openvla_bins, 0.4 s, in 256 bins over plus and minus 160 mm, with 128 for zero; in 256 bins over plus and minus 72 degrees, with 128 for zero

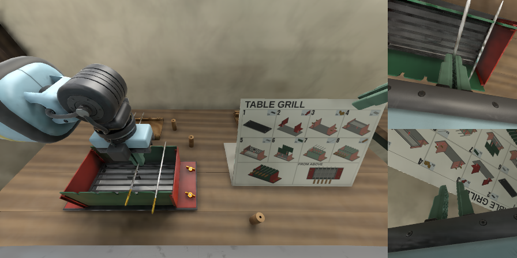R 377 -63 285, -1 27 96, -76 62 -18, 16. L -151 86 356, -1 68 74, 100 0 1, 4. Base. Head 0 47. Camera 476, 0 -69 -73

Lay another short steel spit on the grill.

128 128 128 128 128 128 37 129 136 126 128 128 128 0 128 128 128 128 128
